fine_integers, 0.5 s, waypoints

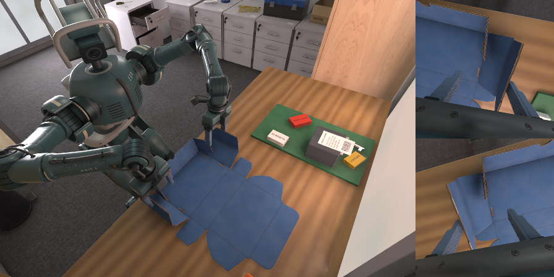R 489 -243 947, 1 10 -99, 11 99 10, 81. L 524 48 947, 0 -10 -99, 12 99 -10, 81. Base. Camera 840 -462 1587, -39 55 -74, 85 52 -6
48909,-24254,94669,1779,31239,1588,8119,52441,4765,94725,1896,31271,-1602,8127,0,0,0

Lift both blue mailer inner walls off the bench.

50020,-31920,90809,1771,31244,982,9047,55181,12050,90820,1866,31241,-987,9055,12,-6,-2
